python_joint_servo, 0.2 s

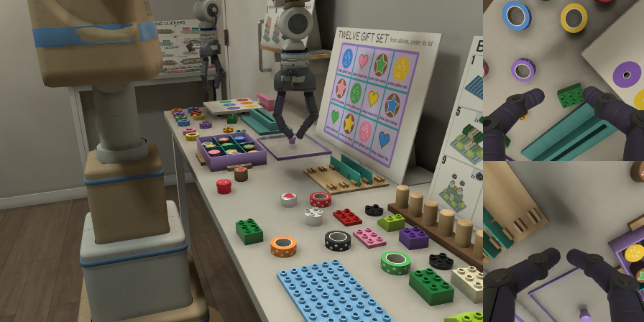R joints 103 19 -126 99 -56 7 23, 388 -199 90, -1 1 -100, -82 58 1, 6, tips 0 -11 146, 0 11 147. L joints 105 53 -118 125 -72 -2 29, 308 328 121, 0 0 -100, 66 75 0, 38, tips 0 27 146, 0 -27 147. Torso joints 590. Base. Camera 34 -1100 363, 23 92 -33, 96 -26 -5
right.servo_j([1.803, 0.334, -2.203, 1.729, -0.984, 0.131, 0.409])
right.gripper.move(0.006)
right.move_thumb(0.000, -0.011, 0.146)
right.move_index(0.000, 0.011, 0.147)
left.servo_j([1.838, 0.917, -2.059, 2.184, -1.249, -0.036, 0.504])
left.gripper.move(0.038)
left.move_thumb(0.000, 0.027, 0.146)
left.move_index(0.000, -0.027, 0.147)
torso.move(0.590)
base.move(0.000, 0.000, 0.000)

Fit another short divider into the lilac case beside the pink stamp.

right.servo_j([1.785, 0.405, -2.216, 1.558, -1.009, 0.191, -0.123])
left.servo_j([1.839, 0.916, -2.059, 2.184, -1.250, -0.034, 0.505])
